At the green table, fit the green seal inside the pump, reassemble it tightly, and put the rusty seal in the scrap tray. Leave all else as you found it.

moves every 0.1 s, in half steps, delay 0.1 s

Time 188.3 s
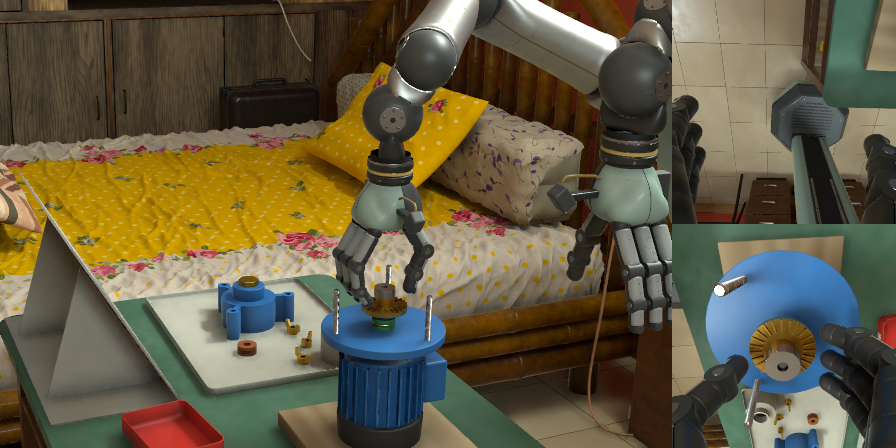C518 R525630600500600500409500458062t500460645i523538647m500539647r477538647e553542667 L583608540501600500464500593126t500576645i523426647m500426647r477426647e650523508

Rt500493500r500507500
hold
hold
R502496501
R502478501e514478496
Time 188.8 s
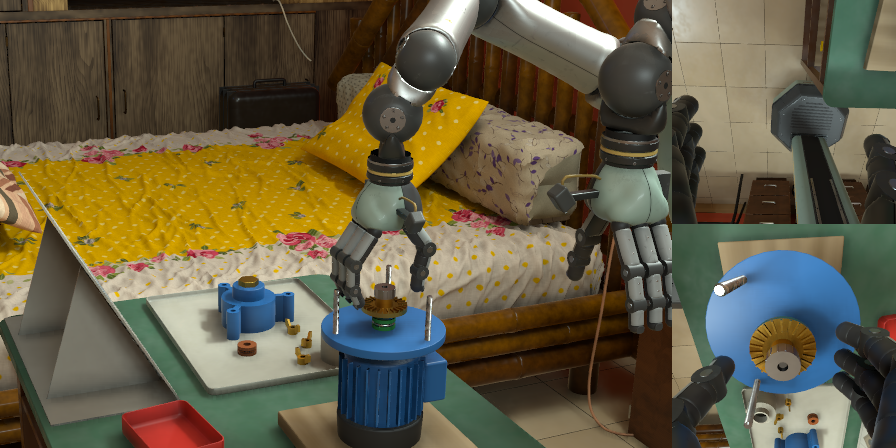C518 R525630600500600500409500458081t500450645i523549647m500549647r477548647e553542667 L583608540501600500464500593126t500576645i523426647m500426647r477426647e650523508

R502456504e524460495
R502446513500494500500e522460501
R499450525500484500500
R492470551500466500500
R486490580500446500500
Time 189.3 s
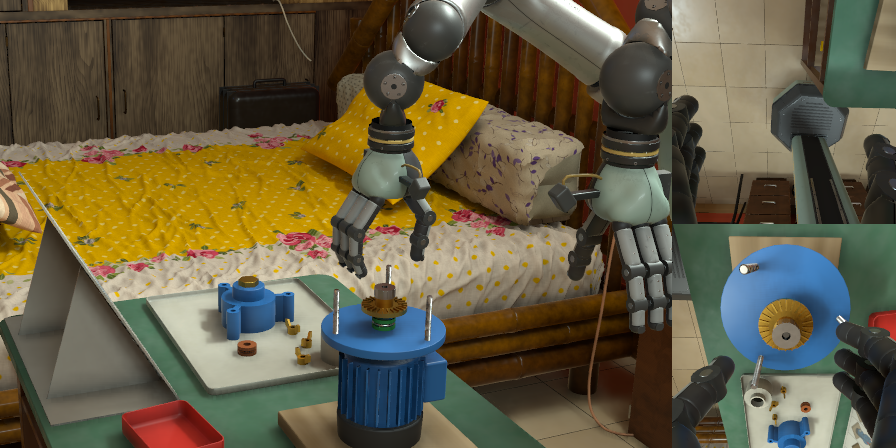C518 R524619604500600500414500449081t500450645i523549647m500549647r477548647e558534669 L584608540501600500464500593126t500576645i523426647m500426647r477426647e650523508

R485502602501428498500
R483506617501416498500
R484526616500410500500
R486548608501408498500
R489570595501410498500e489542567
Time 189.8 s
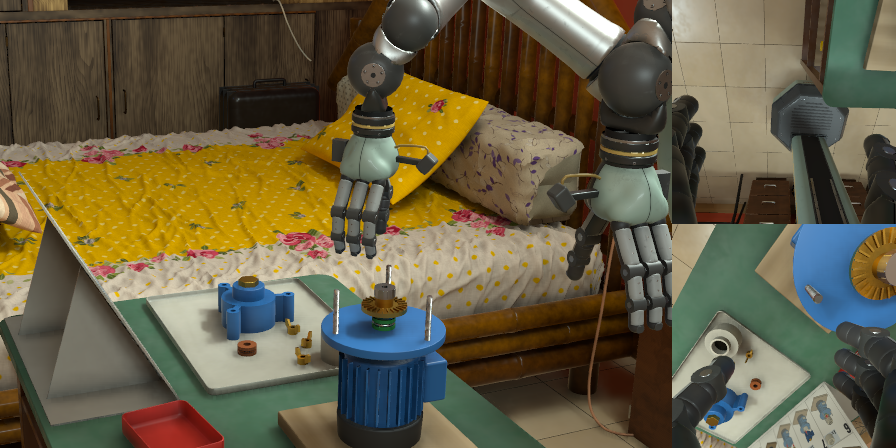C518 R519623632500600500470499405081t500450645i523549647m500549647r477548647e560531691 L584607540501600500464500593126t500576645i523426647m500426647r477426647e650523508

R488584588501410498500e481566570
R489590586501410498500e481574565
R489588584500410500500e488568560
R489590586502410501500e494570559
R491586583502412501500e497570554
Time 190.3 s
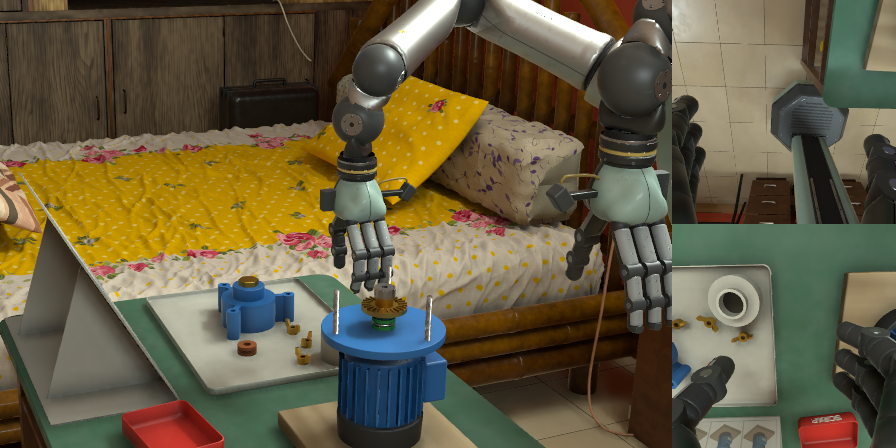C518 R515646655501600499551499414081t500450645i523549647m500549647r477548647e557547710 L583608540501600500464501593126t500576645i523426647m500426647r477426647e650523508

R492584578500418500500e501574551
R493578568500428500500e502566540
R496564546502450501500e500552523
R498544524502472501500e496538507
R499524509500488500500
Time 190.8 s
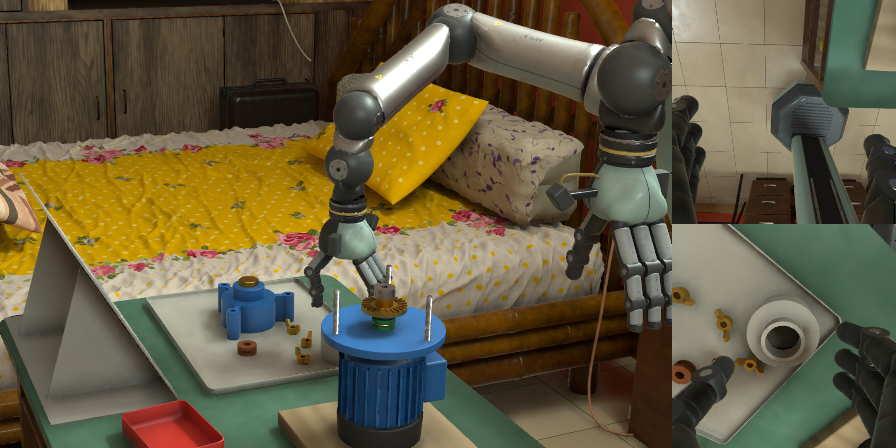C518 R513667673500600500592500460081t500450645i523549647m500549647r477548647e557564723 L583608541501600500464501593126t500576645i523426647m500426647r477426647e650523508

hold
hold
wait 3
R504498498
R502496497
R502496497
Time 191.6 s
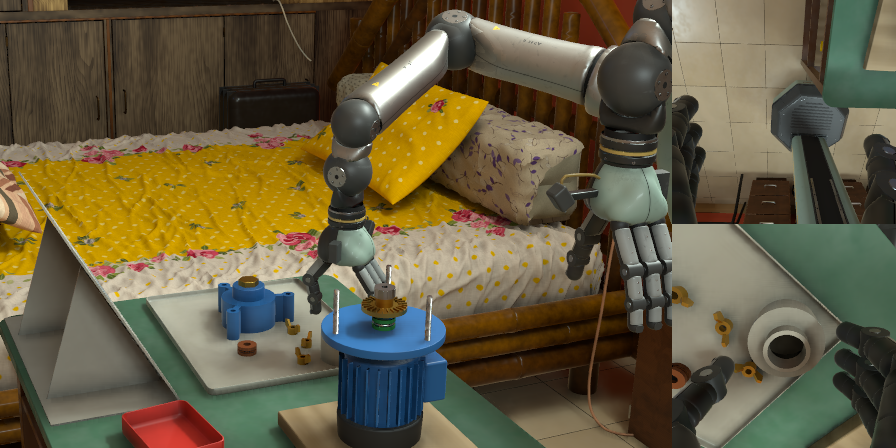C518 R512669673501600500593499463081t500450645i523549647m500549647r477548647e557567724 L583608540501600500464501593126t500576645i523426647m500426647r477426647e650523508

hold
hold
hold
R503506499t500505500i500497500m500497500r500497500
R505512499t500508500i500493500m500493500r500494500
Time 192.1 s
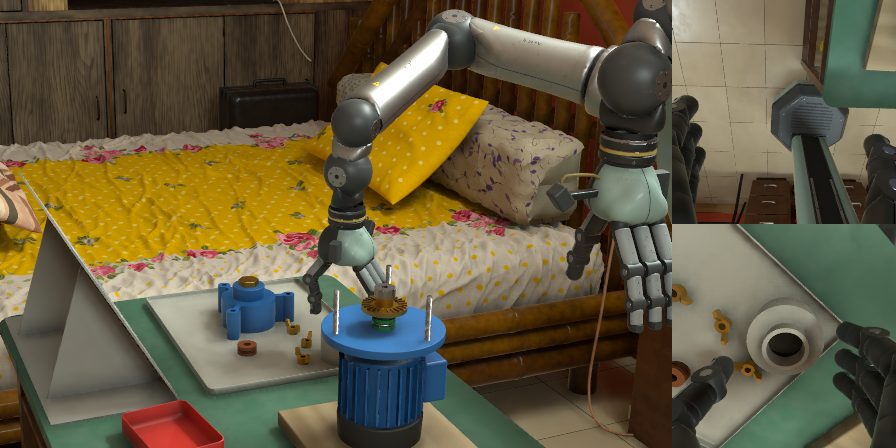C518 R512669673500600500593499463081t500450645i523549647m500549647r477548647e557567723 L583608540501600500464501593126t500576645i523426647m500426647r477426647e650523508

R504518500t500511500i500490500m500490500r500490500
R503520499t500510500i500489500m500488500r500489500
R503518499i500488500m500488500r500488500
R503512499t500507500i500488500m500488500r500488500
R503506499t500509500i500488500m500488500r500488500
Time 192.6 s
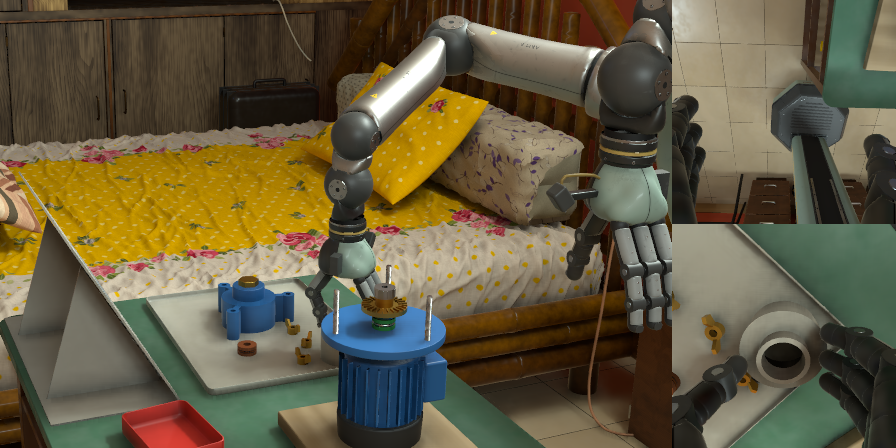C518 R513674672501600500593499463055t500462645i523535647m500534647r477535647e556569722 L583608540501600500464501593126t500576645i523426647m500426647r477426647e650523508

Rt500511500i500488500m500489500r500489500
R502498501t500512500i500495500m500495500r500494500
Rt500501500m500499500r500499500
Rt500505498i500499499m500496498r500498499
R503496499t500510496i500495498m500491497r500495498
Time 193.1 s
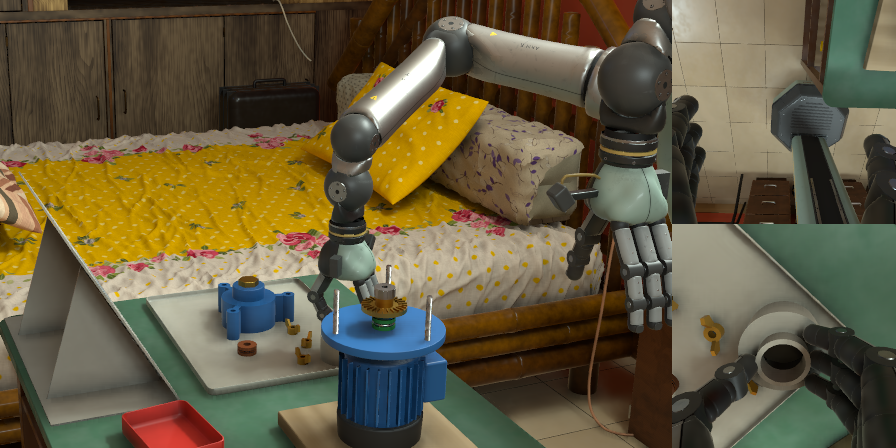C518 R513675673501600500593499463040t500470646i523524647m500527647r477524647e556570722 L583608540501600500464501593126t500576645i523426647m500426647r477426647e650523508

R503488499t500516495i500493498m500489497r500493498
R503476499
R503468499i500495499m500485497r500495499
R501466498t500513496i500495499m500483496r500496499
R503478499t500514496i500494499m500482496
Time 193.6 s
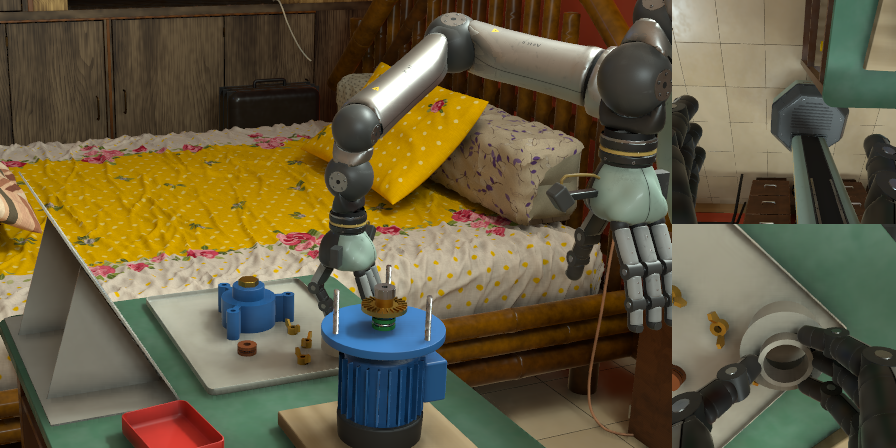C518 R513670673500600500593500463038t500473644i523519645m500528647r477517645e557568723 L583607540501600500464501593126t500576645i523426647m500426647r477426647e650523508

Ri500495499
hold
hold
hold
R502474497
R503446488500498500500
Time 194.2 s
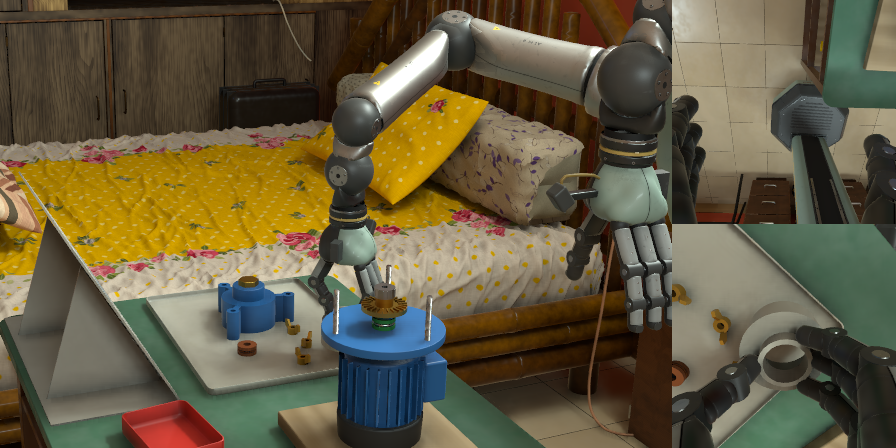C518 R513668673501600500593499463037t500473644i523518645m500528647r477517645e557567724 L583608540501600500464501593126t500576645i523426647m500426647r477426647e650523508

R506420469499494502500
R509404448500490500500e495452472
R512398431500486500500e491436451
R512396419500484500500e492424438
R514398416500482500500e498416427
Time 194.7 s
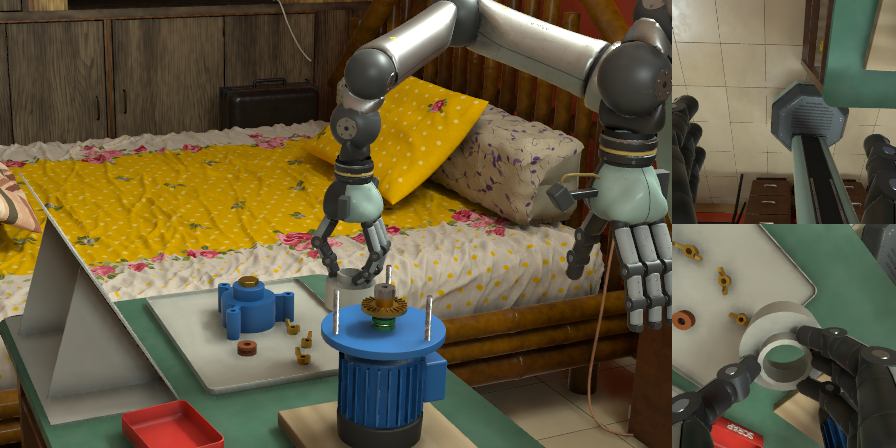C518 R515645660500600499596500471037t500473644i523518645m500528647r477516645e557556719 L583608540501600500464501593126t500576645i523426647m500426647r477426647e650523508

R514398416500482500500e504420426
R514396416500484500500e511422421
R514400416500484500500e515428418
R516408405500482500500e520428405
R516424396500482500500e520440398
